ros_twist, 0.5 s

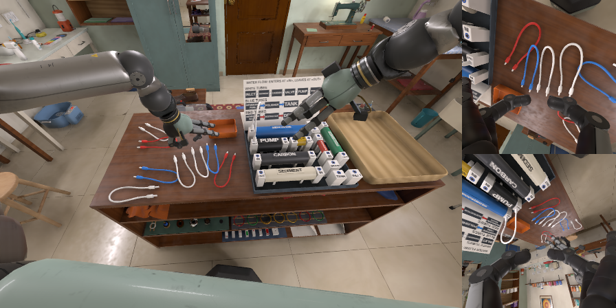R 542 -143 1180, 21 57 -79, -91 42 7, 24, tips 0 -21 129, 23 102 129, 0 20 131, -23 103 129. L 557 201 1003, 21 -17 -96, -42 87 -25, 23, tips 0 22 129, 23 -103 129, 0 -20 130, -23 -102 129. Base. Head 6 50. Camera 131 7 1475, 63 6 -77, 10 -100 0

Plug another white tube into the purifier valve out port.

right_twist: {linear: {x: 0.001, y: -0.002, z: -0.001}, angular: {x: 0.00, y: 0.00, z: 0.00}}
right_gripper: {position: 0.023}
right_thumb: {thumb_x: 0.000, thumb_y: 0.000, thumb_z: 0.000}
right_index: {index_x: 0.000, index_y: 0.000, index_z: 0.000}
right_middle: {middle_x: 0.000, middle_y: 0.000, middle_z: 0.000}
right_ring: {ring_x: 0.000, ring_y: 0.000, ring_z: 0.000}
left_twist: {linear: {x: -0.002, y: -0.001, z: -0.116}, angular: {x: 0.24, y: 0.30, z: -0.01}}
left_gripper: {position: 0.023}
left_thumb: {thumb_x: 0.000, thumb_y: 0.000, thumb_z: 0.000}
left_index: {index_x: 0.000, index_y: 0.000, index_z: 0.000}
left_middle: {middle_x: 0.000, middle_y: 0.000, middle_z: 0.000}
left_ring: {ring_x: 0.000, ring_y: 0.000, ring_z: 0.000}
cmd_vel: {linear: {x: 0.000, y: 0.000}, angular: {z: 0.002}}
head: {pan: 0.00, tilt: 0.00}
